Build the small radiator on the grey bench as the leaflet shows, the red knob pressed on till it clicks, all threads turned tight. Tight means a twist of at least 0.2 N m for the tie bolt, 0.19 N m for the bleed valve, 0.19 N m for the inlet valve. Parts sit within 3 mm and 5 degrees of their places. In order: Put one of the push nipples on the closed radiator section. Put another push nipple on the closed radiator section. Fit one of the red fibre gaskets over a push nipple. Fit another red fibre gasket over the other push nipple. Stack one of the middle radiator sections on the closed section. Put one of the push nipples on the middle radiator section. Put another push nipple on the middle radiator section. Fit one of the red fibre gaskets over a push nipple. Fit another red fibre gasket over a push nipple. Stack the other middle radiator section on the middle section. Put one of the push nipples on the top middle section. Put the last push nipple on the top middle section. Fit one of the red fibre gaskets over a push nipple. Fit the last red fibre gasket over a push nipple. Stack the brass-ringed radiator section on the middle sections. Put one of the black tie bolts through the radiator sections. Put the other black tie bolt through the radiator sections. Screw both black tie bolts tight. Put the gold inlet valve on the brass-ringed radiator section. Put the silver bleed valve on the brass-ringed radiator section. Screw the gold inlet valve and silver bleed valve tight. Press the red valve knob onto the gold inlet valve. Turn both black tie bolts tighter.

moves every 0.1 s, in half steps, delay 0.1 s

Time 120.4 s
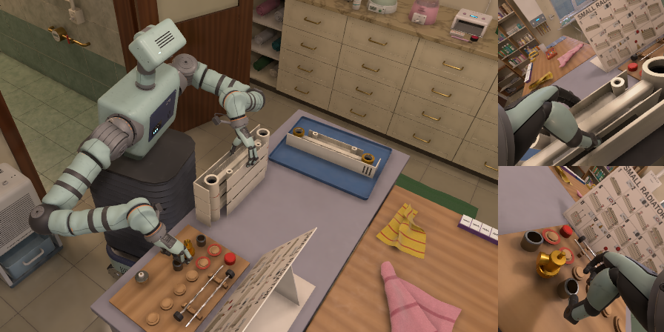C544 R456773422500600500590500457028t513511591i513568591m505537563e361742434 L502743505477596482418491556057t513497604i517428605m503427605e512737587

R499520502 L502496501t500501500i500499500
R497514501 Lt500501500i500498500m500498500
R497508501t500502500i500497501 L499492504t500501500i500497500m500497500
R499502504t501509500i501492501 L499482504t500503500i500495500m500495500
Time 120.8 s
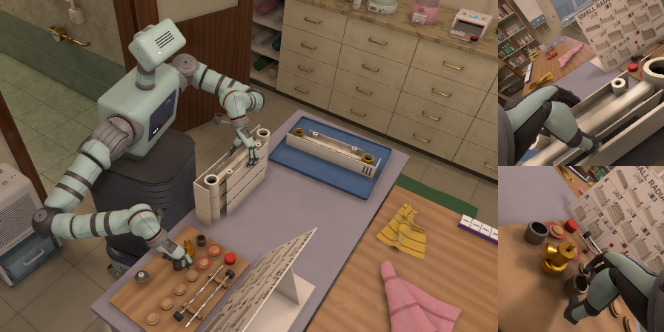C544 R456779422500600500590500457028t513511591i513568591m505537563e361747436 L502743504477596482418491556062t512501604i517427605m503426605e512738587

Rt502512500i502488501 L499472504t500502500e501484492
Rt501507500i500497500 L499458504t501501500e502472490
Rt500500499i500499499m500500499 L502448505t501500500e506458494
Rt500501498i500498497m500500497 L527452520500490500500t501499500e510460512
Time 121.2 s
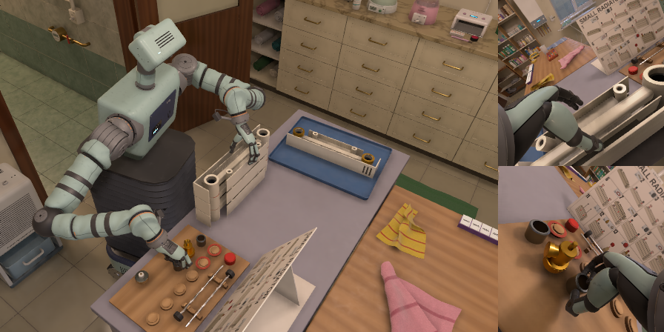C544 R456780422500600500590500457016t514519591i514560592m505537563e361747436 L502737504477596482418491556068t512502604i517422606m503422605e513733586

Rt500502498i501495497 L550464537500478500500t500498500i501499500e513470530
Rt500504499i501494499m500500497 L557480542500472500500e511478534
Rt500506499m500500497 L554496539502468501500e509486533
L557504542502466501500e507490534
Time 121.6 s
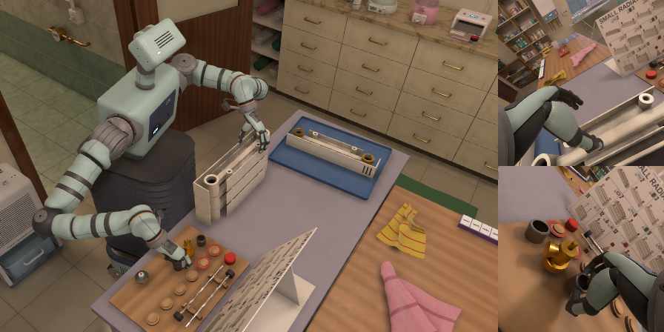C544 R456780422500600500590500457016t514519590i514559590m505537560e361747436 L512730510480596479411491544067t513500604i518421606m503421605e516726591

Rt501507499i501495499m500500497 L557506542500468500500e504496536
Ri501494498 L535502527500480500500e503500520
Rm500500497 L511500510
L501498503
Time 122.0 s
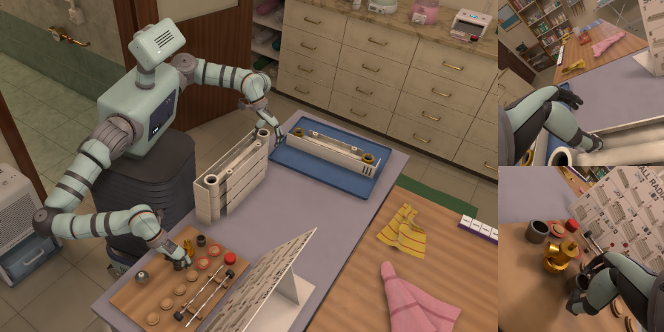C544 R456780422500600500590500457015t514520591i514559591m505537556e361747436 L523731517484596475403490524066t513500604i518421606m503421605e517724598

hold
Rt500506498m500501498
hold
hold
R499496504
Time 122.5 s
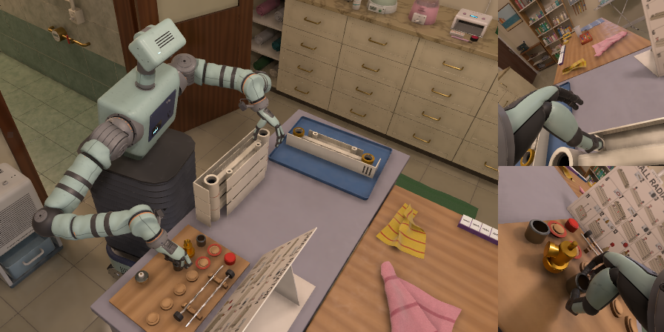C544 R456780422500600500590500457016t514520591i514559591m505538553e361747436 L523732517484596476403490524066t513500604i518421606m503421605e517724598

hold
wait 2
Re512532509
Re520562520
Re525570524
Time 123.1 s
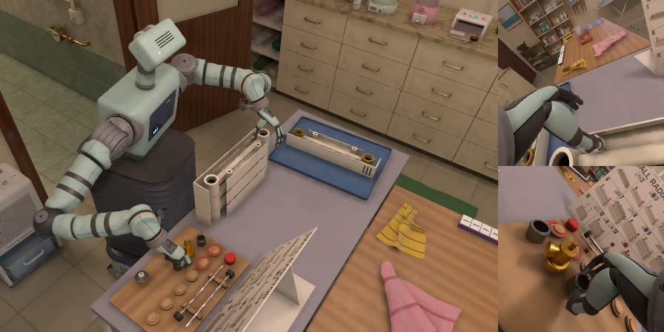C544 R456780422500600500590500457016t514520591i514559591m505538553e362750437 L523732517484596476403490524066t513500604i518421606m503421605e517724598

R499492504e527558520 L507498509500494500500
R499484504e519524505 L538504529500480500500
R501474503e510492491 L566508547500470500500
R501464504e506478483 L575510553500466500500
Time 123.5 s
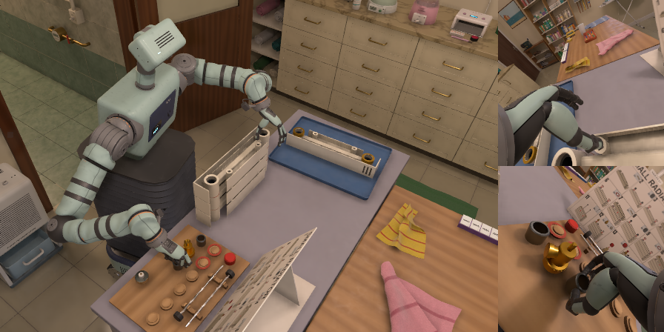C544 R456779422500600500590500457016t514520591i514559591m505538553e366761441 L527732520486596475402490517066t513500604i518421606m503421605e517724600

R499448504e506464477 L575510553500466500500
R497422501500494500500e507446469 L575512553500464500500
R499398502500488500500e512430462 L575510553501464498500
R502390507500486500500e520424463 L575510551501466498500
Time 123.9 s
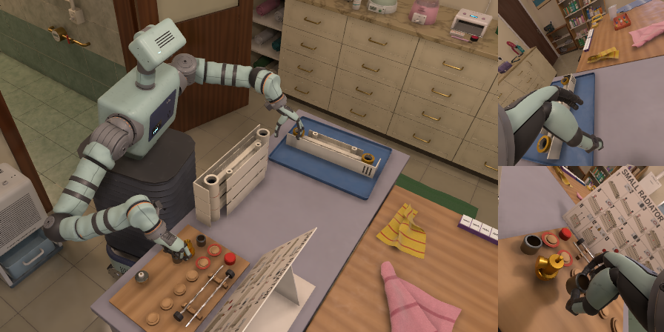C544 R456767423500600500591500459016t514520591i514559591m505538553e367753436 L545735531492596472401489491066t513500604i518421606m503421605e517725608

R513394517500484500500 L577510551500466500500
R532408535500484500500 L575510553500464500500
R549428554500482500500 L573512552501464498500
R560450569500482500500 L571512549501466498500
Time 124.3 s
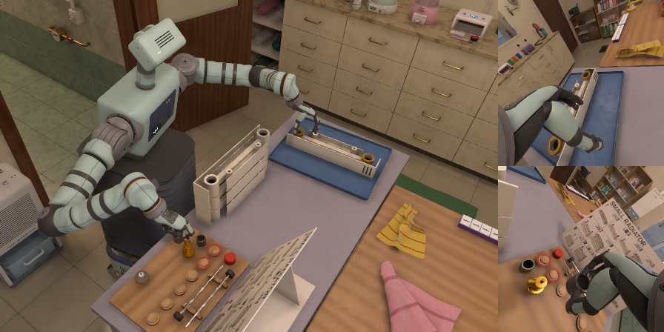C544 R460745426500600500595500470016t514520591i514559591m505538553e372735428 L563738542500596471407489464066t513500604i518421606m503421605e517725610

R566468575501484498500e561426484 L568512546501466498500e498500493
R566480575501486498500e564432489 L560514541501466498500e501498479
R565488573501486498500e571444492 L551516535500468500500e501498475
R565488573501488498500e593490491 L553526536500468500500e497498484
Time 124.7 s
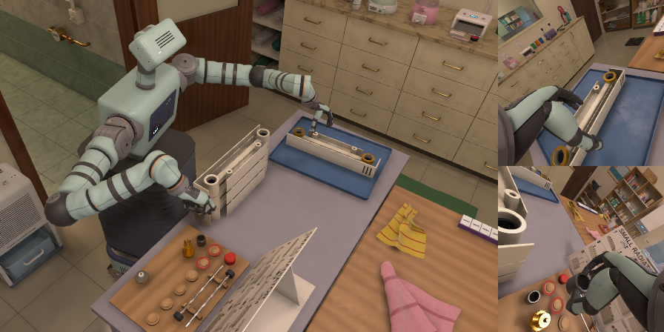C544 R475737442499600500598501482016t514520591i514559591m505538553e385716424 L579742552507596473420489441066t513500604i518421606m503421605e518724609

R570488576501486498500 L555540537501466498500e500502466
R574488582501484498500 L549554530501466498500
R571486585501484498500 L536562524501466498500
R563488591501486498500 L525560520501474498500
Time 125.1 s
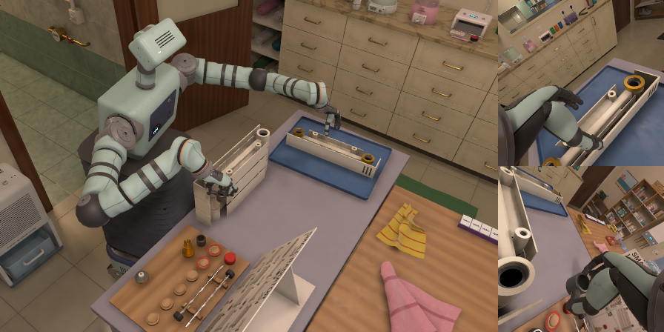C544 R490735458499600500600501492016t514520591i514559591m505538553e408717423 L591751559513596476438489423066t513500604i518421606m503421605e517725602

R557488595501486498500 L518548515501484498500
R551488599501484498500e603514537 L507526511501490498500
R546488602501484498500e600512547 L499506504
R539486603501484498500e590502550 L496498501500500500500
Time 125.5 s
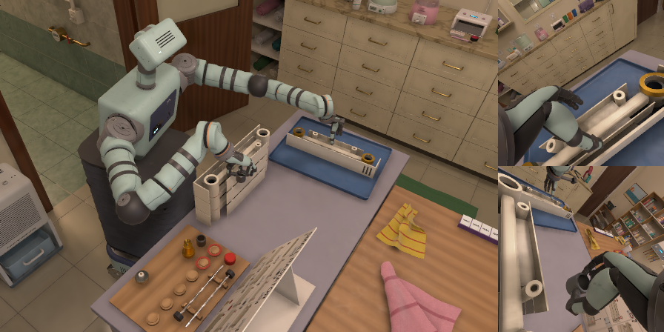C544 R504733477499600500600501503016t514520591i514559591m505538553e431719429 L596762562517596478450490414066t513500604i518421606m503421605e516727597

R532486605501486498500e583496553
R526488605501486498500e575496557 L495496502
R524488609501484498500e570494564
R523488608501486498500e567494569
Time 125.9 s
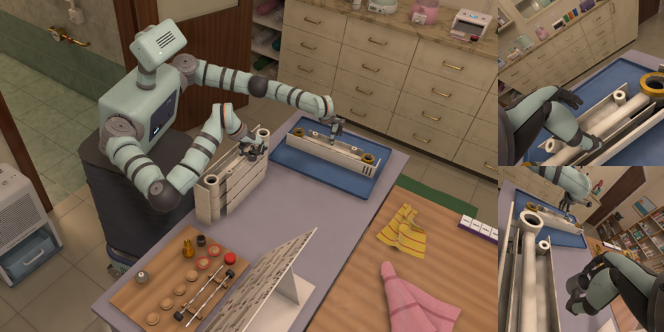C544 R512731500499600500599501514016t514520591i514559591m505538553e450717441 L596763562517596479450490414066t513500604i518421606m503421605e516727597

R523488606501486498500e563496572
R524490604501482498500e558500576
R525496602501482498500e551506578
R521510588501486498500e539516569
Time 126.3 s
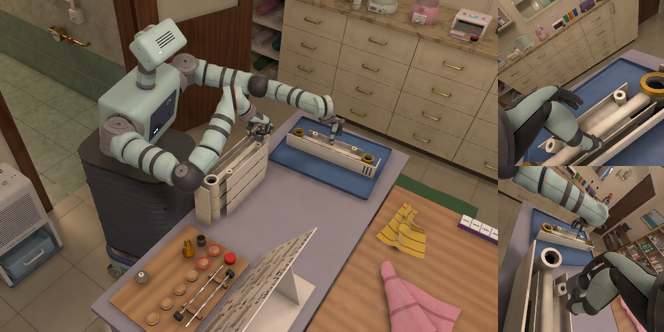C544 R518729523500600499597501526016t514520591i514559591m505538553e464714457 L596763562517596478450490414066t513500604i518421606m503421605e516727597

R517524570503490499500
R507518539
R500506511
hold
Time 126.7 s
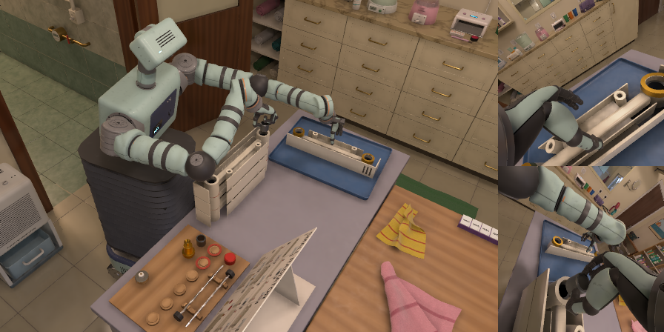C544 R522732538500600500594500533016t514520591i514559591m505538553e470717468 L596763563517596478450490414066t513500604i518421606m503421605e516727596

hold
hold
hold
L494496500
R497498497 L491496497
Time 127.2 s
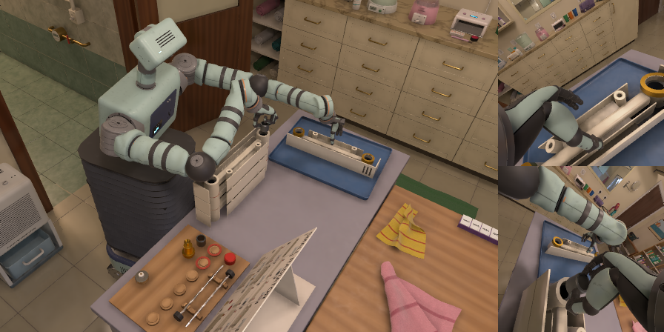C544 R522733538500600500594500533016t514520591i514559591m505538553e470717468 L596763562517596478450490414066t513500604i518421606m503421605e516727596

hold
L494496500
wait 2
R494498500
R490502498
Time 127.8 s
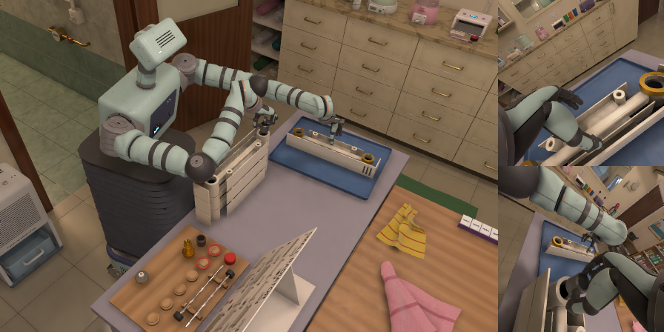C544 R522733538500600500594500533016t514520591i514559591m505538553e470717468 L596763562517596478450490414066t513500604i518421606m503421605e516727597

R492508499
R496514501
R498516499
R498516499
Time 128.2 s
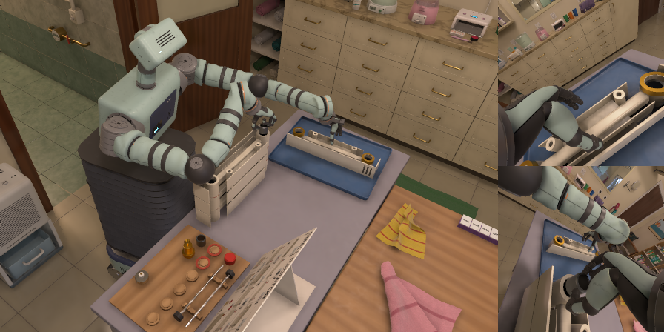C544 R521735538500600500594500533016t514520591i514559591m505538553e470719467 L596763562517596478450490414066t513500604i518421606m503421605e516727597

R496512501
R496506501t500505498i500495499
R498502499t500502500i500498500
Rt500499500i500501500
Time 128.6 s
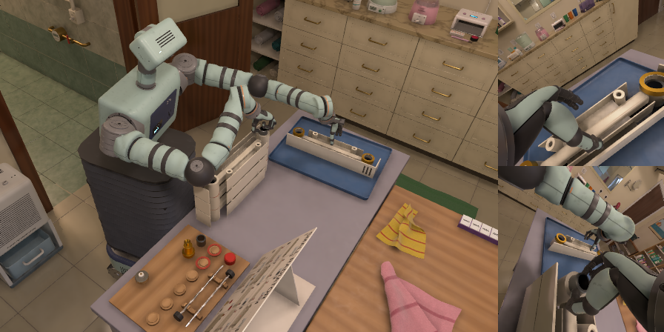C544 R521739538500600500594500533016t514520591i514559591m505538553e470721467 L596763562517596478450490414066t513500604i518421606m503421605e516727597

Rt500498500
Rt500498500i500502500
Rt500497500i500502500
Rt499495500i499505500m500500501
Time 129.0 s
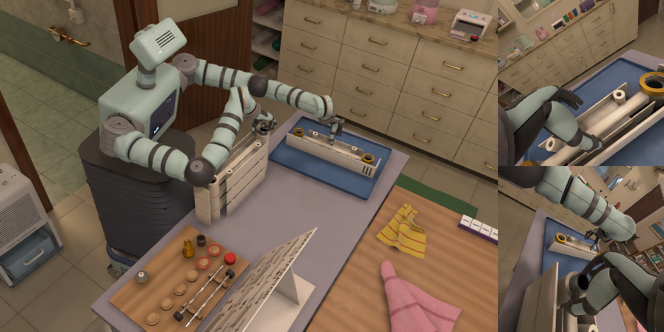C544 R521739538500600500594500533018t514518591i514561592m505538553e470721467 L596763562517596478450490414066t513500604i518421606m503421605e516727597

Ri499504500m500499504
Rm500498506
Rm500499506
Rm500500505
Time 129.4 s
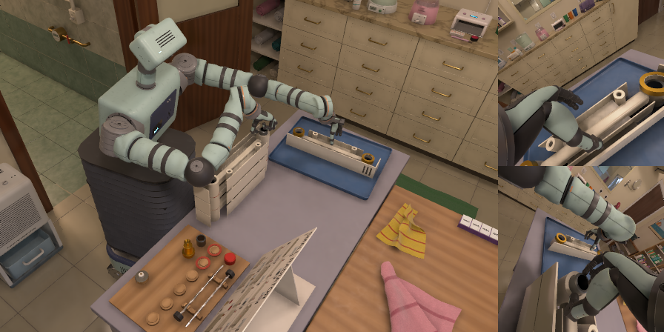C544 R521739538500600500594500533025t513514591i513565592m505537556e470721467 L596763562517596478450490414066t513500604i518421606m503421605e516727597

Rm500500504
hold
hold
R496486499
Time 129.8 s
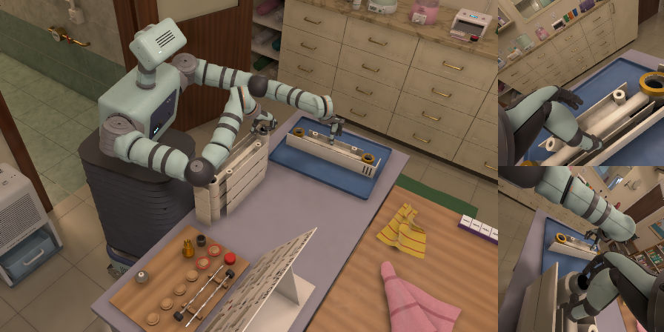C544 R521739538500600500594500533025t513513591i513565592m505536562e470721467 L596763562517596478450490414066t513500604i518421606m503421605e516727597

R496478501
R496484501
hold
hold
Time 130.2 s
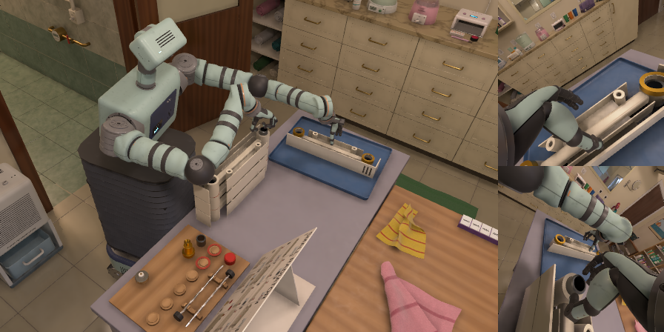C544 R521736538500600500594500533025t513513591i513565592m505536562e470719467 L596763562517596478450490414066t513500604i518421606m503421605e516727597

hold
R498480499
R494464494t500498500i500502500
R476470461500508500500
R458484427498514499500e467494437
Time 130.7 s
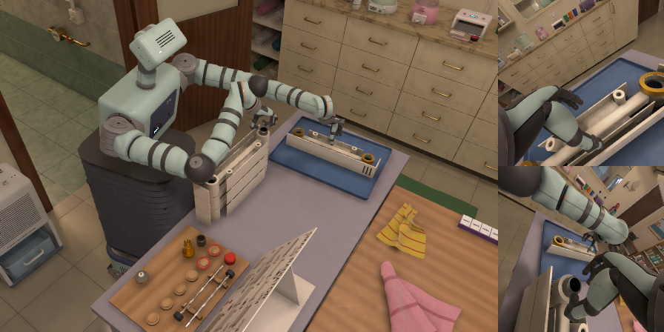C544 R521733537500600500594500533025t513513591i513566592m505536562e470717467 L596763562517596478450490414066t513500604i518421606m503421605e516727597

R452490410500516500500e456498427
R450490408500516500500e447494423
R450490408499516502500e441492428
R450490410499518502500e435492432
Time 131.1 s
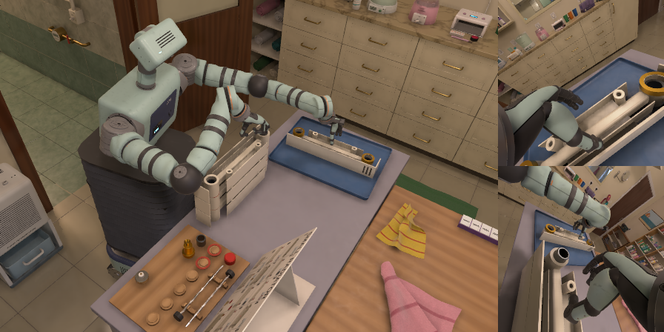C544 R511730519501600500598499522028t513511591i513567592m505536562e460714451 L596763562517596478450490414066t513500604i518421606m503421605e516727597

R449490411499518502500e431494437
R449488411499516502500
R452490410499516502500
R452490410499518502500
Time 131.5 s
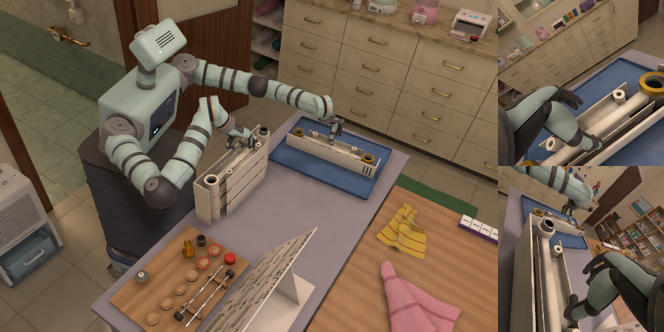C544 R501728499501600501600499509028t513511591i513567592m505536562e444712436 L596763562517596478450490414066t513500604i518421606m503421605e516727597

R450490410497518501500
R450490410497516501500e405496463
R451490412499516502500e402496471
R451490412499518502500e399488480
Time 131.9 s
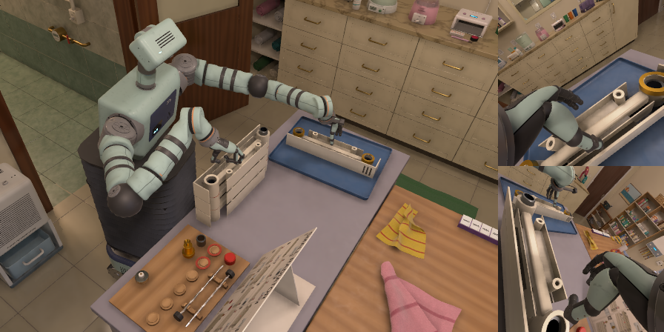C544 R490727479501600500600499496028t513511591i513567592m505536562e422710426 L596762562517596478450490414066t513500604i518421606m503421605e516727597

R452494410499518502500e393482489
R451500412500518500500e387472502
R452516415500520500500
R457538425499518502500
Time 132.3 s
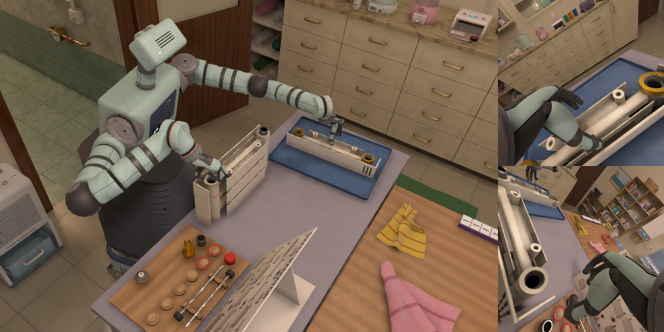C544 R479726459501600501598499483028t513511591i513567592m505536562e396705424 L596762562517596478450490414066t513500604i518421606m503421605e516727596

R467562443497512501500e419394560
R477580464e466442536
R488590481
R495596492
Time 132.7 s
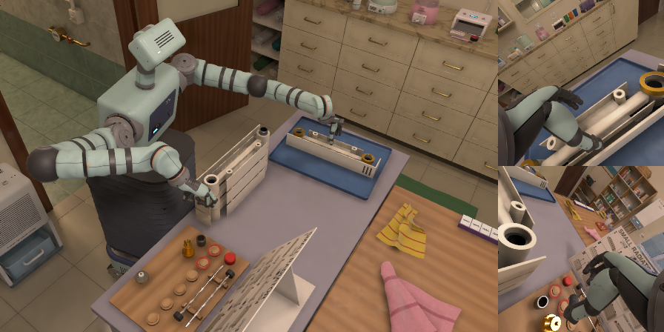C544 R472740446500600500596500474028t513511591i513567592m505536562e378686435 L595762562517596478450490414066t513500604i518421606m503421605e516727596

R496598499
R497594503
R497582503
R497564503
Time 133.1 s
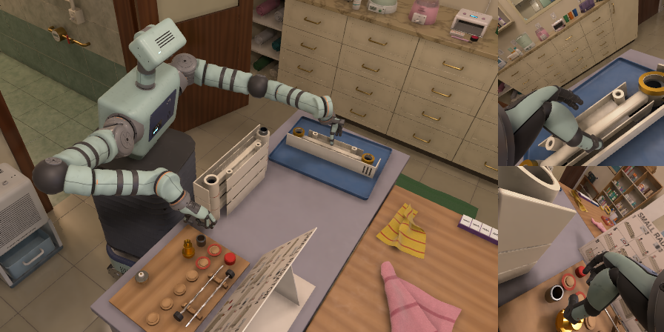C544 R472762445500600500596500474028t513511591i513567592m505536562e381694430 L596763561517596479450490414066t513500604i518421606m503421605e516727596

R497534501
R499508502
hold
hold
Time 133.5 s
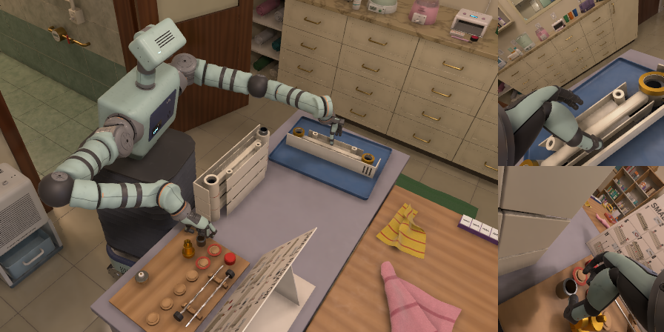C544 R472772445500600500596500474028t513511591i513567592m505536562e383702427 L596762562517596479450490414066t513500604i518421606m503421605e516727596

hold
R497496501
R497506501
R497522503
R497528503
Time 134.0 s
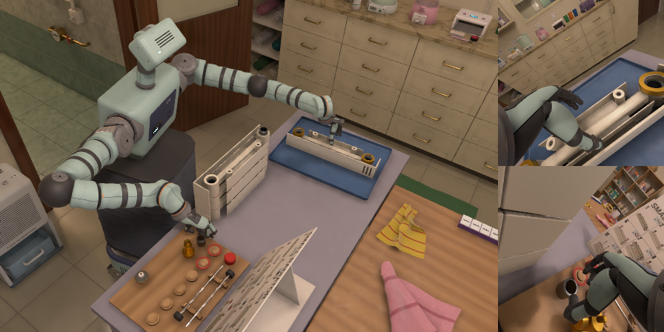C544 R472773445500600500596500474028t513511591i513567592m505536562e383702427 L596762562517596479450490414066t513500604i518421606m503421605e516727596

R497524503
R497518503
R499512502
R499504502
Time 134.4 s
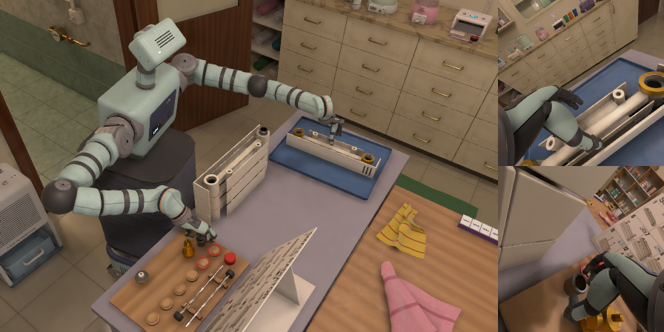C544 R471779445500600500596500474028t513511591i513567592m505536562e384707425 L596763562517596479450490414066t513500604i518421606m503421605e516727596

hold
hold
Rt500502500i500497500
Rt501509500i501491500
Rt501511500i501490500
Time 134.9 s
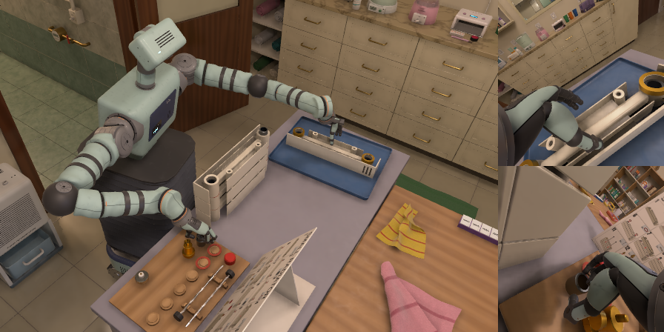C544 R472780445500600500596500474027t513512591i513567592m505536562e384708425 L596762562517596479450490414066t513500604i518421606m503421605e516727596

Rt500503499i500498499m500500499
Rt500497500i500498500m500501500
Ri501497499
Rt500500499i501494498m500500498
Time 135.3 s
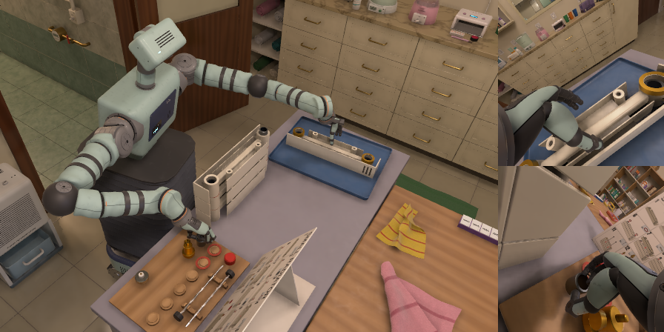C544 R472780445500600500596500474018t513517591i514561592m505536562e384708425 L596762562517596479450490414066t513500604i518421606m503421605e516727596

Rt500505499i501492498m500500497
hold
Rt501506499i501494499m500500497
Rt501506498i501493498
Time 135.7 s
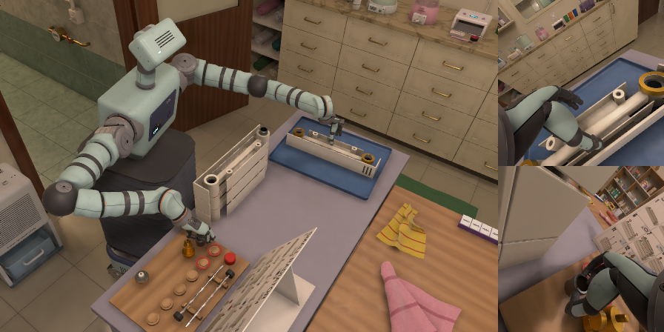C544 R472780445500600500596500474017t513517591i514556591m505537559e384708425 L596762562517596479450490414066t513500604i518421606m503421605e516727596

Rm500500497
hold
Rt499505498m500500497
hold
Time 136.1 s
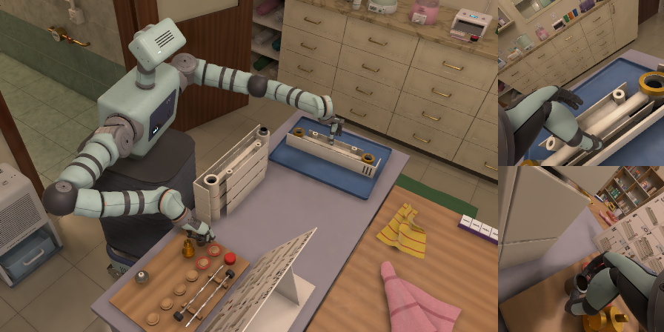C544 R472779445500600500596500474016t515518591i514557592m505537556e384708425 L595762562517596479450490414066t513500604i518421606m503421605e516727596

hold
R497488501m500501498
R497478501
R499466502
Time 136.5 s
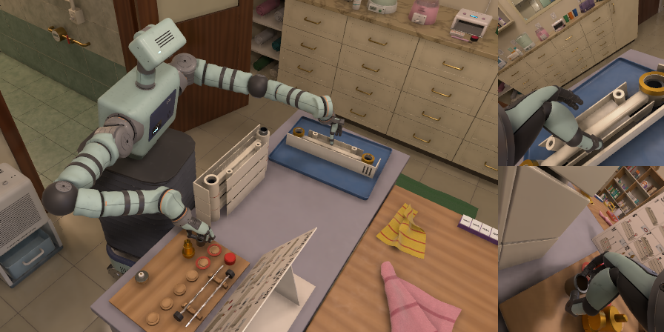C544 R472779445500600500596500474016t514518591i514557592m505537554e384708425 L596763562517596479450490414066t513500604i518421606m503421605e516727596

R499454504
R498428512500488500500
R501404520500476500500
R503394522500472500500
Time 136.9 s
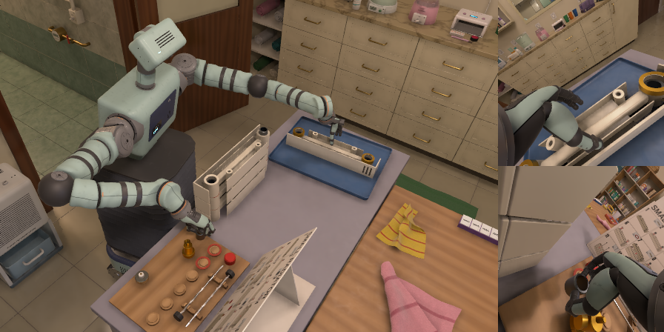C544 R472768446500600500597500477017t514518591i514557592m505538553e382699428 L596763562517596479450490414066t513500604i518421606m503421605e516727596

R503392522500470500500
R504392525500468500500
R504394529500468500500
R505404534500466500500
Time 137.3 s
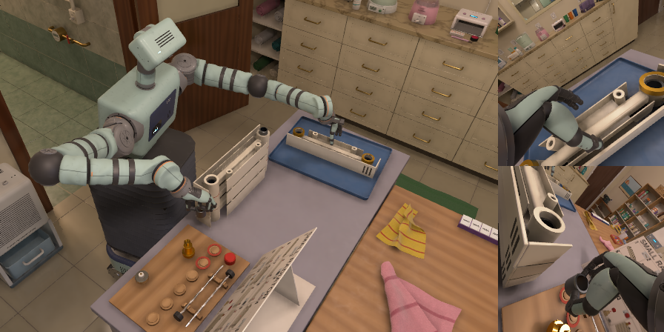C544 R473746451500600500600500499017t514518591i514557592m505538553e379688434 L595762562517596479450490414066t513500604i518421606m503421605e516727596

R507420545502466501500
R512448568502466501500e572594447
R516478585500468500500
R518508585500472500500
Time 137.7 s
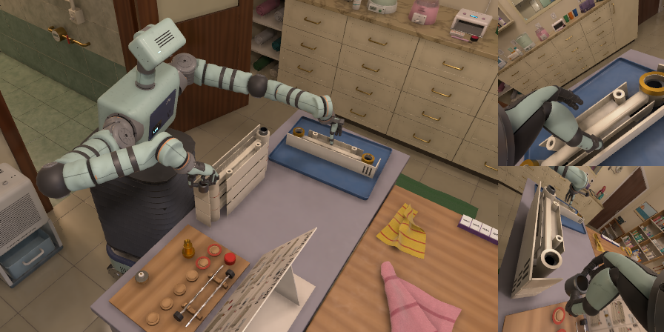C544 R475729461500600500597500525016t514518591i514557592m505538553e386698427 L595762562517596479450490414066t513500604i518421606m503421605e516727596

R514524573500476500500
R505516544
R499502515501496498500
R497498503
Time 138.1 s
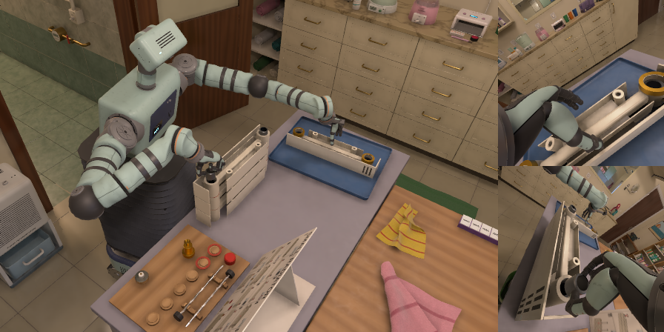C544 R479732476500600499591500541016t514518591i514557592m505538553e401709423 L596763562517596479450490414066t513500604i518421606m503421605e516727597

hold
R500498500
R503500499
R502504501
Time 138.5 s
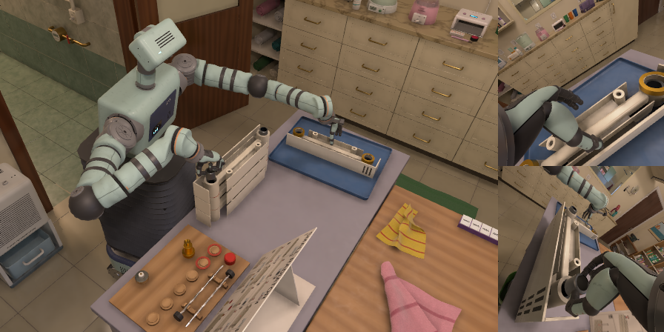C544 R479733476501600500591500541016t514518591i514557592m505538553e401710423 L595762562517596479450490414066t513500604i518421606m503421605e516727597

R499510502
R499516502
R499516502
R497514501
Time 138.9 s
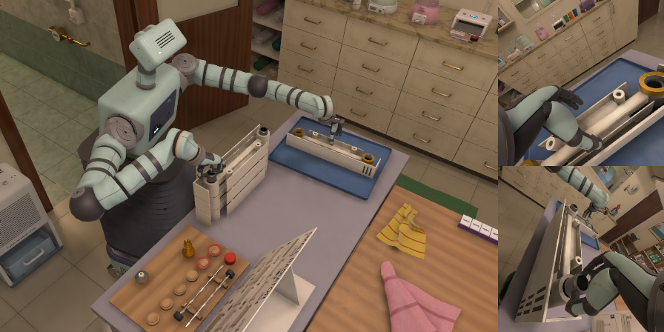C544 R479735476501600500591500541016t514518591i514557592m505538553e401711423 L596762562517596479450490414066t513500604i518421606m503421605e516727597

R497512501
R497508501t499503498i501494497
Rt500501499i501498499
R499498502t500499500i500501500
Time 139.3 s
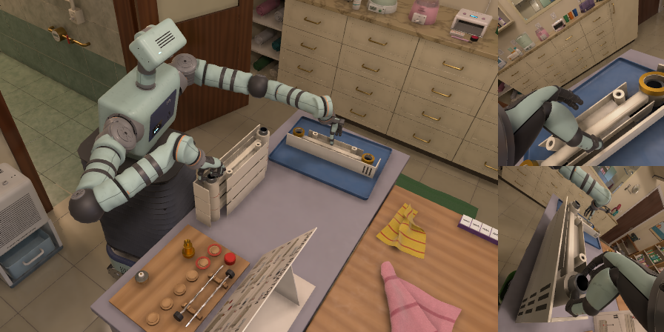C544 R479739476500600500591500541017t514518591i514557592m505538553e401712423 L596763562517596479450490414066t513500604i518421606m503421605e516727597

Rt500498500i500501500
Rt500497500i500502500
Rt500497500i500502500
Rt499494500i499507500m500500501
Rt500497500m500499505
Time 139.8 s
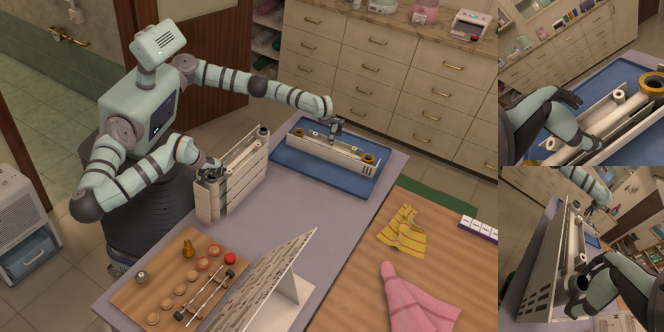C544 R479739476500600500591500541021t514515591i514560592m505538553e401712423 L596763562517596479450490414066t513500604i518421606m503421605e516727596

Rt500499499m500500505
Ri500501499m500500505
Rm500500505
hold
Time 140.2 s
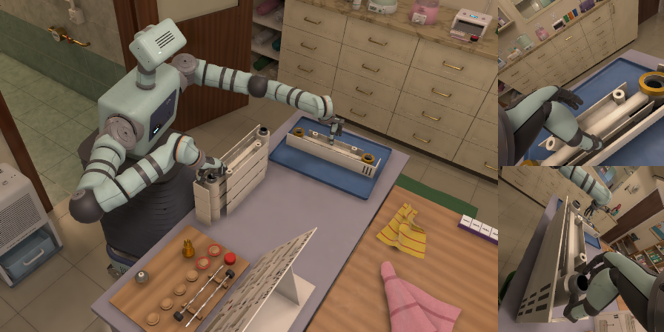C544 R479739476501600500591500541026t514513590i513565591m505537558e401712423 L596762562517596479450490414066t513500604i518421606m503421605e516727596

hold
hold
Rm500500501
R497496503
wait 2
